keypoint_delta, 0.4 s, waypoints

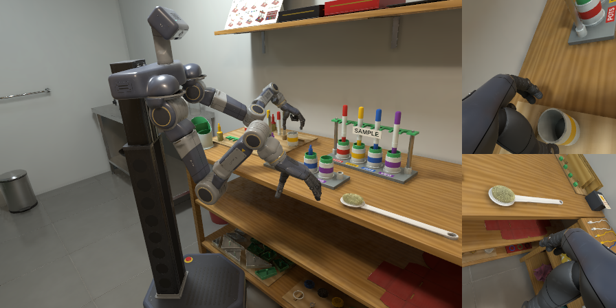R 163 471 830, 0 100 0, 100 0 -9, 96, tips 15 -12 123, 21 106 124, 4 106 125, -13 107 122, -28 104 102. L 300 489 1605, 0 100 0, -99 0 16, 73, tips 15 -3 125, 23 -91 126, 7 -90 126, -10 -40 66, -21 -40 59. Base. Camera 602, -3 36 93, 100 9 0

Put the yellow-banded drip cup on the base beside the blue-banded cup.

R500500500500500500500500500 L500540501498500501498500500t500500500m500500500r500500500l500500499 B500500500
